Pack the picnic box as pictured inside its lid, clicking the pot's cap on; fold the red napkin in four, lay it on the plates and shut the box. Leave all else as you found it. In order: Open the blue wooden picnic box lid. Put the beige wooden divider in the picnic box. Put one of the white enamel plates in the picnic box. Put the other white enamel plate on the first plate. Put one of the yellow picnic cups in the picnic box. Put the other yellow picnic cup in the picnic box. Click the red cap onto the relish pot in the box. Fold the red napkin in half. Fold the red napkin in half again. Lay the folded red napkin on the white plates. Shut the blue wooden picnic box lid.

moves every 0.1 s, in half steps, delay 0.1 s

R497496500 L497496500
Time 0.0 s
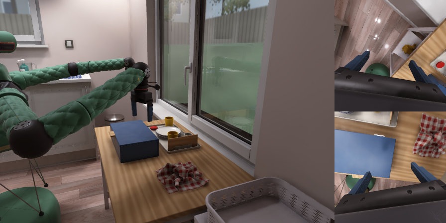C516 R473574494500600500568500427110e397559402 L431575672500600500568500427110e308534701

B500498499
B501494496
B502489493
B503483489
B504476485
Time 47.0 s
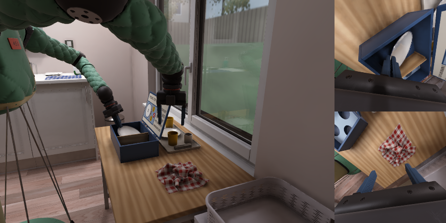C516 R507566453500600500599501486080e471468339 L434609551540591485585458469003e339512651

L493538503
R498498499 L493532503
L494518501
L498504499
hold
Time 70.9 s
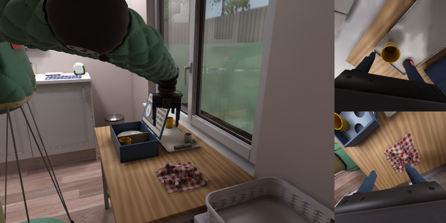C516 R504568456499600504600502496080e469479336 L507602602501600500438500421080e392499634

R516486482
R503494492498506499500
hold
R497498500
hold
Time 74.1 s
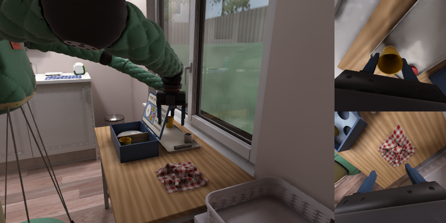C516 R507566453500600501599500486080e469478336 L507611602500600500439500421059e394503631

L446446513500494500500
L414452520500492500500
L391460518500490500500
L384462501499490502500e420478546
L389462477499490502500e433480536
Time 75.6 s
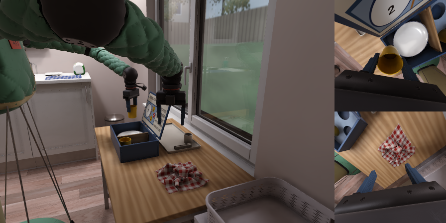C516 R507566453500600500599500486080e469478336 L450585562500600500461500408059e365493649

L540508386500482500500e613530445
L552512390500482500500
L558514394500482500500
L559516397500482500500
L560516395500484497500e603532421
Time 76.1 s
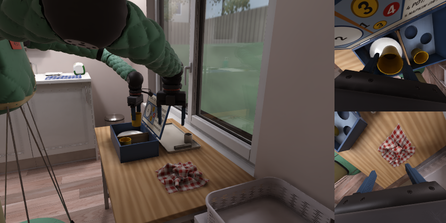C516 R507566453500600501599500486080e469478336 L463589534499600500477500403059e392501633

L556518405500484497500
L546528425498488499500
L530544448500490500500
L513548478
L502544494
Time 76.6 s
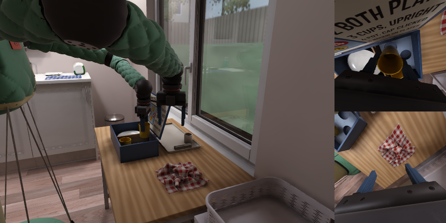C516 R507566453500600501599500486080e469478336 L474599517499600500487500401059e407510619

L499526502
hold
hold
L497498500
hold
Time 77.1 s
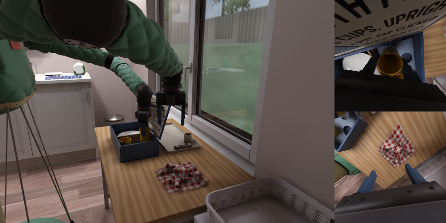C516 R507566453500600501599500486080e469478336 L474602517500600500486500401059e407512618

hold
L496498502
L495498504
hold
hold
hold
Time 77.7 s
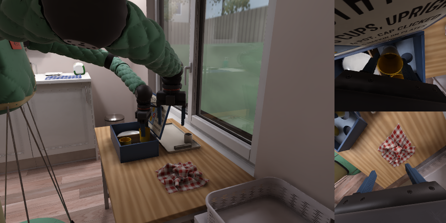C516 R507566453500600501599500486080e469478336 L474603517500600500486500401059e407512618

L498510503
L496522502
L496526502e504514491
L496522502e507508490
L499522502e504514491
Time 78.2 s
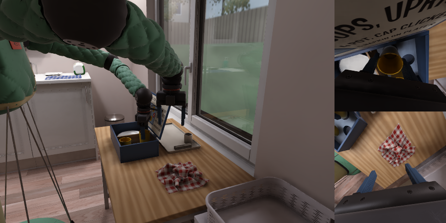C516 R507566453500600501599500486080e469478336 L473608517500600500486500401059e407514617

L499524502e503520490
L499526502e503518490
L497524500
L497514500
hold
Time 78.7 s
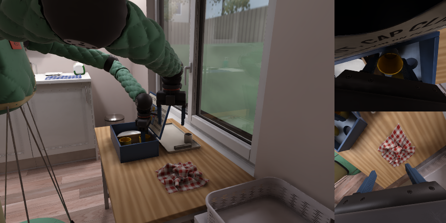C516 R507566453500600501599500486080e469478336 L473614517500600500486500401059e407517616

hold
L498500503500500500510
L498500503500500500509
hold
hold
L497494500
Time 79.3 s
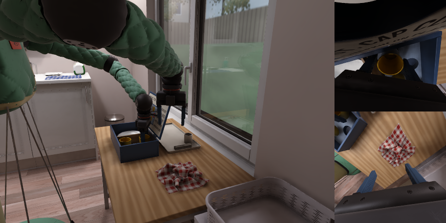C516 R507566453500600501599500486080e469478336 L473614517500600500486500401068e406517616

L497476500
L499456502
L495438507498504499500
L490434515498510499497
L478450541498524499500e474466536
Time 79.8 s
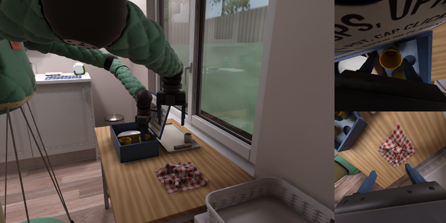C516 R507566453500600501599500486080e469478336 L473605518500600499485500401068e405512620

L464468568497538498500e454464551
L452482588495548497500e432464564
L447486595496554495500e424464566
L446490597496556495500
L446490599495558497500
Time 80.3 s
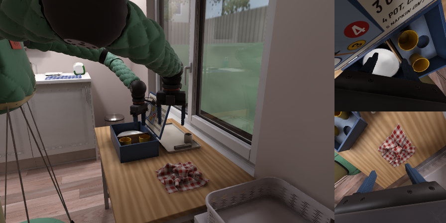C516 R507566453500600501599500486080e469478336 L463599537503600496448498414065e387502637

L448490598495558497500
L451492596497556498500e417468547
L457494595498556496500e422468540
L463496594495556497500e427470534
L469500591495558497500
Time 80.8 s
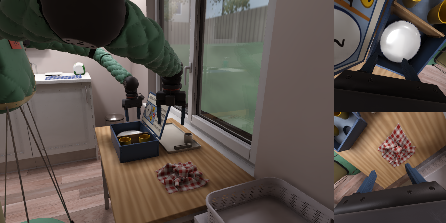C516 R507566453500600501599500486080e469478336 L451597563503600491413498451065e363493650

L482504588495558497500
L497512586497558498500
L514518581496556499500
L542530572496556499500
L566538559494556498500e561514480
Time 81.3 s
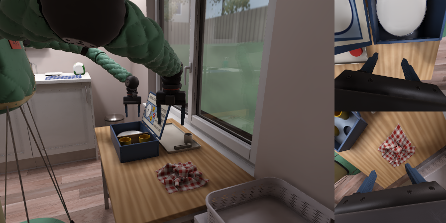C516 R507566453500600500599500486080e469478336 L450601585499599485400499500065e355491652

L583538545496558499500
L593532532496558499500
L596526514496556502500
L591518503496552502500
L575512495497544500500e592524450
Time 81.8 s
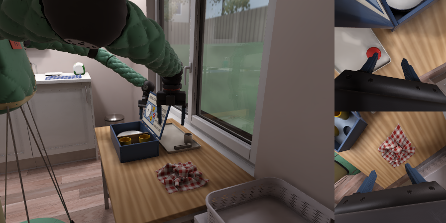C516 R507566453500600500599500486080e469478336 L473610594489598483413499549065e376497643

L553506494498532499500
L528500495500516500500
hold
hold
L497496500
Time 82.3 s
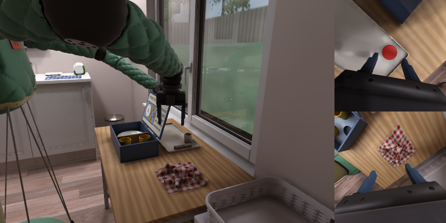C516 R507566453500600501599500486080e469477336 L483612594485598484424499565065e384498639

hold
hold
hold
L500496497
hold
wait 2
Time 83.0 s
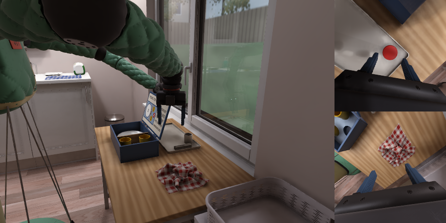C516 R507566453500600501599500486080e469478336 L483612593486598484424499564065e384498639

L497510498
L495524494501500498500
L491540491
L491546491
L491542491e521528481
L494530491
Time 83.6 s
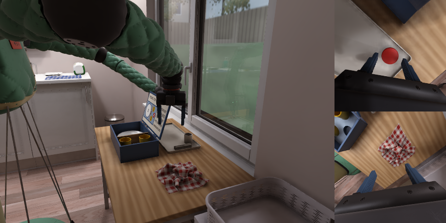C516 R507566453500600501599500486080e469478336 L482621592486598484423499564065e385503637

L496516495
hold
hold
L498496499500500497475
hold
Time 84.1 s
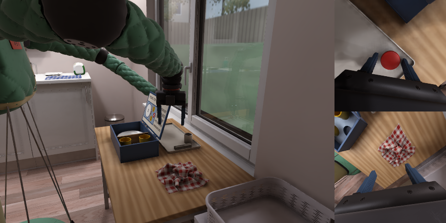C516 R507566453500600501599500486080e469478336 L481624591486598484424500564065e385504637

L497498500500500500500
hold
hold
hold
L498476499
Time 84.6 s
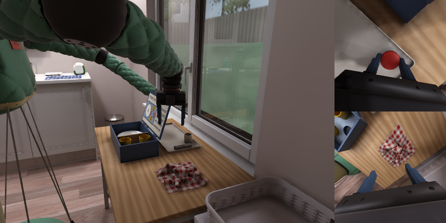C516 R507566453500600501599500486080e469478336 L481624591487598484424500564050e385504637

L502456497
L520446482
L540452465e546492474
L568462443500498500500e573498453
L584472430e592508436
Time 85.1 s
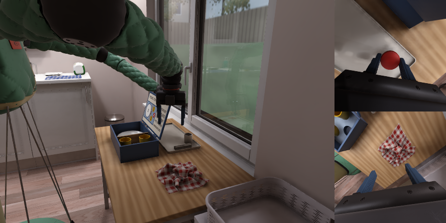C516 R507566453500600500599500486080e469478336 L489614585487598484423500564050e391500634

L591480417500496500500e598516425
L586480414501494498500
L582482413501494498500
L581482410501494498500e587518412
R497496500 L581482410500492500500e587518405
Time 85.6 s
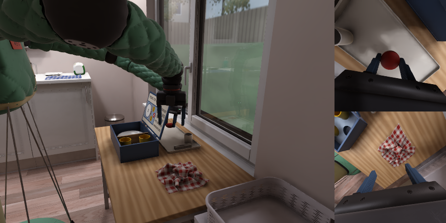C516 R507566453500600501599500486080e469478336 L512610563487598484420500560050e412502617

L580482412500492500500e582518402
L577486413498494499500e574524400
L573484415500494497500e569524400
L555488433501494498500e554520413
L538488453e544516428
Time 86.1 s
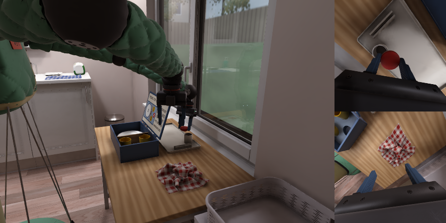C516 R507566453500600501599500486080e469478336 L531607541488598483417500555050e428504596

L518492478
hold
L499498502
hold
hold
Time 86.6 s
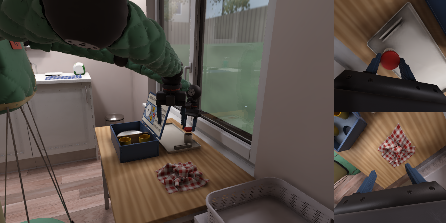C516 R507566453500600501599500486080e469477336 L534606538489598483417500555050e430505593

L497510500
L498522503
L498526503
L498520503
L497516500
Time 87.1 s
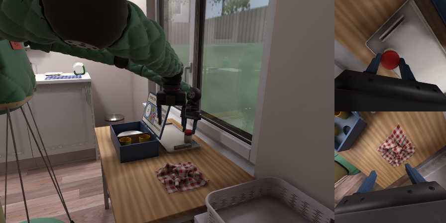C516 R507566453500600501599500486080e469478336 L534611538489598483417500555050e430508591

L496512502
L497510500
L496514502
L496514502
hold
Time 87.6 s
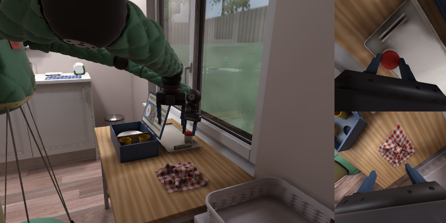C516 R507566453500600501599500486080e469478336 L534613538488598483417500555050e430509590

L496500502
L496486502e508496489
L496468502
L497454500
L494454501
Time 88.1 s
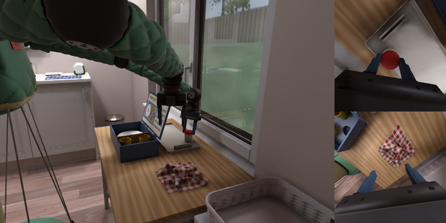C516 R507567453500600501599500486080e469478336 L534608539489598483417500555050e430506592

L496460499
L497476500
hold
hold
hold
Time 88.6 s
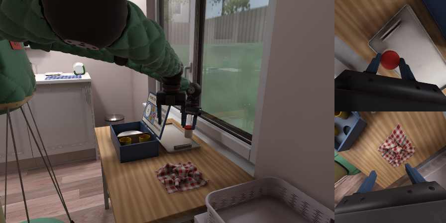C516 R507566453500600501599500486080e469478336 L534604538489598483417500555050e430503594

L497496500
hold
hold
L496496502
L496496502
hold
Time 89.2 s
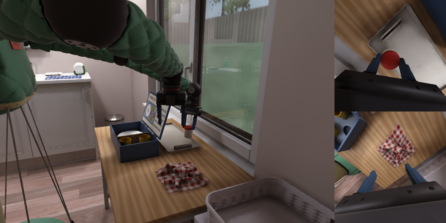C516 R507566453500600501599500486080e469478336 L534603538489598483417500555050e430503594

hold
L494474498500494500500
L492448494500490500500e502482501
L487418491500486500500e503464510
L483402486500482500500e500458514
L480388483500480500500e492452521
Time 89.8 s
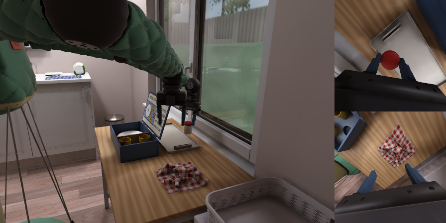C516 R507566453500600501599500486080e469477336 L532592537490598482412500548050e428494600

L474384484497480500500e495450521
L470380481497478500500e491446523
L464386482499478502500e487450522
L457386481500478500500e487448522
L448390480500480500500e483450524
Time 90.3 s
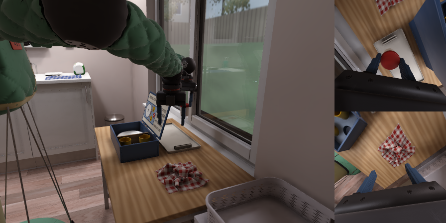C516 R507566453500600501599500486080e469477336 L525563532494598480405500531050e422478610

L436400479499482502500e475456529
L425408478499484502500e471458531
L411426481499488502500e466464534
L395450482499490502500e460478538
L386476480499492502500e462494537
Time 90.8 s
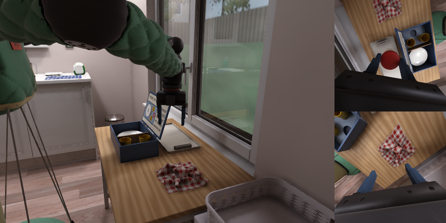C516 R507566453500600501599500486080e469477336 L507541527497598480401501517050e411465621

L384502476499494502500e465504532
L390528471499494502500e473514525
L402548465500492500500
L419566459499488502500
L432584454499486502500
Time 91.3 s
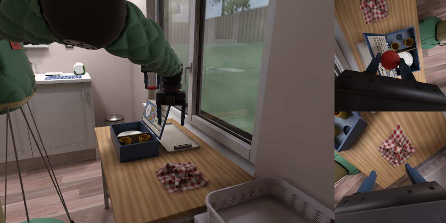C516 R507566453500600501599500486080e469478336 L480546519499598479400501509050e404468628

L452594454500486500500e527550480
L462600453500486500500e533552472
L471604455500486500500
L474606454500486500500
L479600458498486499500
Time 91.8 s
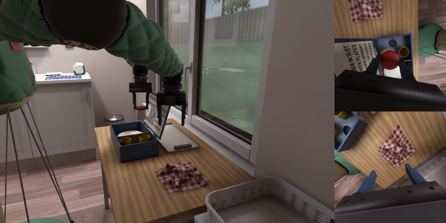C516 R507566453500600501599500486080e469478336 L469572507501598479400500496050e410482622

L480592463498488499500e526560467
L485582472500490500500e520556472
L490572483e516550474
L493562493e510542483
L496544499500498497500
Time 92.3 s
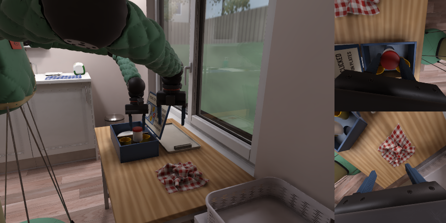C516 R507566453500600501599500486080e469478336 L466595499502598479401499488050e414495616

L498526503
hold
hold
hold
L498510499
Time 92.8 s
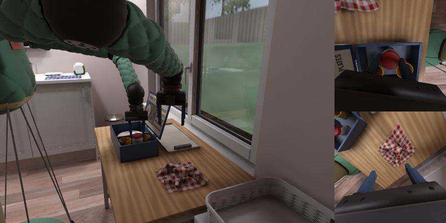C516 R507566453500600501599500486080e469478336 L466600499503598479401500487050e414497616

L498522499
L497526500
L499524502
L499524502
L497524500
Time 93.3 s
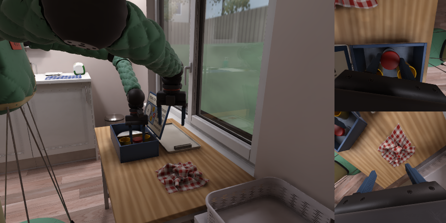C516 R507566453500600501599500486080e469478336 L466607499503598479401500487050e414501615

L497524500
L497522500
L499514502
hold
hold
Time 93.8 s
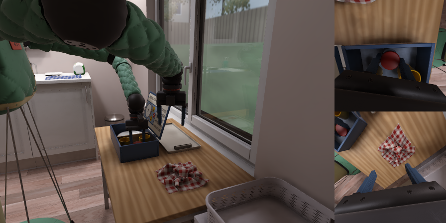C516 R507566453500600501599500486080e469478336 L466611499503598479401500487050e414504614

L497498500
hold
L497500500
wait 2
R497512493500494500462 L497500500500500500510
R500532483500488500500 L497498500
R501558471500480500500e498520499 L497482500
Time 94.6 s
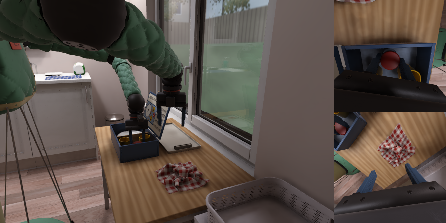C516 R507570451500600501599500490068e469479335 L466611499503598479401500487051e414504614

R502576462500474500500 L498462499e506480499
R504586456498472499500 L502442497e507470500
R504588453498470499500 L505438486500500500483e515470493
R501594454500468500500 L519454460500498500500e533488467
R504592453501468498500 L536480432502496501500e555502436
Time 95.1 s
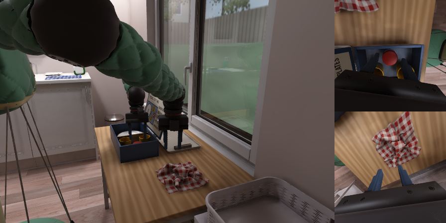C516 R508592440500600500599500516042e466486332 L468600495503598479401501487054e417498612

R505588455501470498500 L551506418506490502500
R503584458500472500500 L562520419509484501500
R502562470500480500500 L568532426510476503500
R500540480498486499500 L572536431512468504500e561534387
R497516490 L571536435515462506500
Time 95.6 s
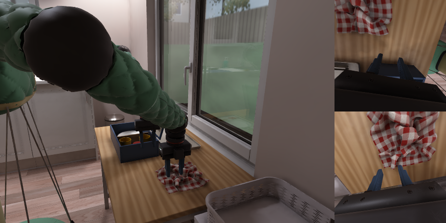C516 R510612431499600500593500536042e464493330 L485606475503599488405499470043e433503588

L567534437518458506500
R499496502501500498500 L549528452515464506500
R499496502 L533518467512476504500
L516506487506486502500
L504500498
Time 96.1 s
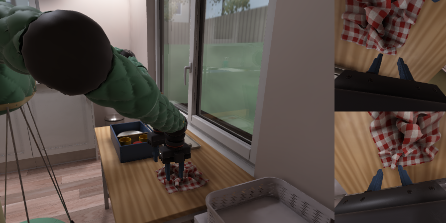C516 R510613430500600501593499537042e464493330 L497613464499600500416499446043e441508567

L499498504
hold
R496500499500500500465 L497500500501500498464
R490516493 L490516500
R481534489499500502500 L484534501e498524486
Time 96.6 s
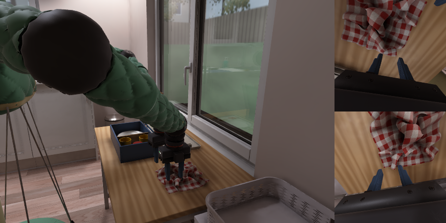C516 R509614430500600501593500537037e463494330 L496614464500600500416500446028e441509567

R483548490 L484550501498500499500e497534480
R489552495 L489552502
R494546498 L493544500
R493532500 L494530501
R485514494 L487514505
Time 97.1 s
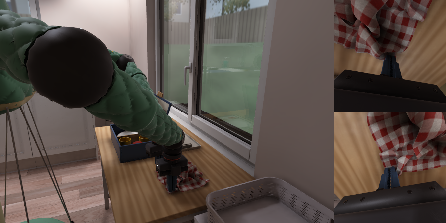C516 R507626428499600500593501537004e464500332 L494626464500600500416500446003e440516565

R475504487 L476504510
R467504481e494500491 L469504512
R465504477 L467504516
R465504477 L468504517
R470500481 L472502515
